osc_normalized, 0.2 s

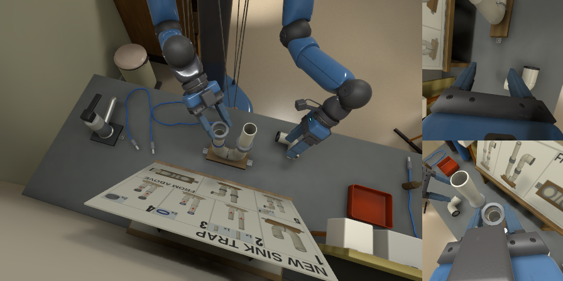R 600 -39 228, 64 42 -64, 55 -83 0, 49. L 630 195 130, 29 -49 -82, -82 31 -47, 69. Base. Camera 850 -79 767, -37 3 -93, 6 100 0

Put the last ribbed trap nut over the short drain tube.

[0.000, 0.000, 0.000, 0.000, 0.000, 0.000, 0.12, -0.043, 0.071, -0.025, -0.086, 0.144, 0.431, -0.47, 0.000, 0.000, 0.000]
